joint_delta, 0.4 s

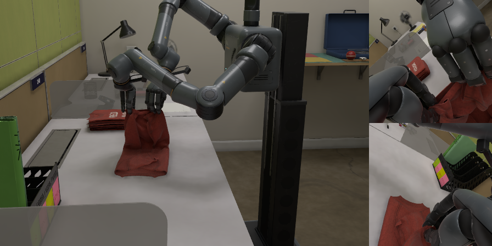R joints 126 38 -122 111 -107 13 -118, 436 89 942, 4 6 -100, 56 83 7, 0, tips 16 46 120, 24 58 125, 6 58 124, -13 52 120. L joints 42 39 -27 99 90 -88 -48, 547 82 944, -1 -7 -100, 14 99 -7, 0, tips 15 -38 123, 24 -52 125, 6 -52 124, -13 -48 121. Torso joints 634. Base. Camera 541 1663 1364, -12 -95 -29, -99 13 0

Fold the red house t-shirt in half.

R468420523414597517424500t505524487i498480491m500490496r500500500 L461525541467541494425500t506466482i498524488m500511494r500499500 B500500500
